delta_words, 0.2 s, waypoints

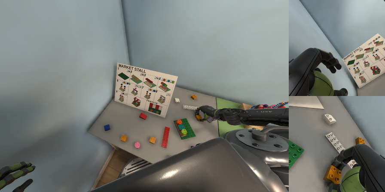R 387 617 315, -2 100 0, -21 0 98, 32, tips 15 23 124, 24 70 126, 6 70 125, -10 40 66, -21 39 59. L -344 366 -5, 33 64 69, -29 77 -57, 42, tips 15 -18 124, 24 -76 126, 6 -75 125, -10 -40 66, -21 -39 59. Base. Head -19 51. Camera 637, 0 77 63, 100 0 0

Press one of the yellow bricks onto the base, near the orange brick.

R up 1 ccw 1 close 18t500507500i500494500m500494500r500501499l501500499 L right 0 tipaway 0t500500500i500499500m500500500r500500500l500500499 B501500500
